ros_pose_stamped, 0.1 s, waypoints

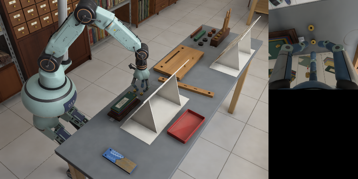R 453 140 51, 0 0 -100, 81 58 0, 32, tips 0 -24 147, 20 12 146, -21 12 146. Base. Camera 812 -952 1004, -27 72 -64, 94 34 -1
pose: {position: {x: 0.4531, y: 0.1397, z: 0.0513}, orientation: {x: 0.457, y: 0.890, z: 0.000, w: 0.001}}
gripper: {position: 0.0317}
thumb: {thumb_x: 0.0000, thumb_y: -0.0239, thumb_z: 0.1465}
index: {index_x: 0.0205, index_y: 0.0117, index_z: 0.1464}
middle: {middle_x: -0.0209, middle_y: 0.0120, middle_z: 0.1464}
base: {forward: 0.0000, left: 0.0000, turn_left: 0.000}

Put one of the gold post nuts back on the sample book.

pose: {position: {x: 0.4532, y: 0.1397, z: 0.0393}, orientation: {x: 0.453, y: 0.892, z: 0.001, w: 0.001}}
gripper: {position: 0.0325}
thumb: {thumb_x: 0.0000, thumb_y: -0.0244, thumb_z: 0.1467}
index: {index_x: 0.0209, index_y: 0.0118, index_z: 0.1466}
middle: {middle_x: -0.0213, middle_y: 0.0122, middle_z: 0.1465}
base: {forward: -0.0007, left: -0.0004, turn_left: 0.000}
